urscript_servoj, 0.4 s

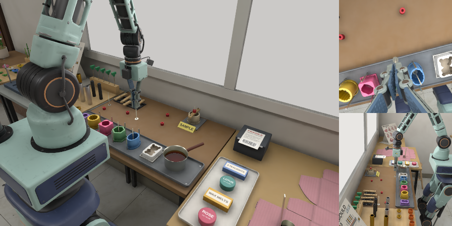R joints 5 24 19 124 -15 34 25, 412 76 156, 0 -1 -100, 0 -100 1, 1. Torso joints 421. Base. Camera -229 -519 634, 72 47 -52, 56 -83 3
servoj([0.0866, 0.4263, 0.3328, 2.1692, -0.2656, 0.5849, 0.4399])
rq_move(253)
set_torso([0.421])
set_base([0.000, 0.000, 0.0000])

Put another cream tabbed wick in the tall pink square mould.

servoj([-0.1158, 0.3630, 0.3633, 2.2546, -0.2463, 0.5664, 0.6648])
rq_move(255)
set_base([0.000, 0.000, 0.0002])
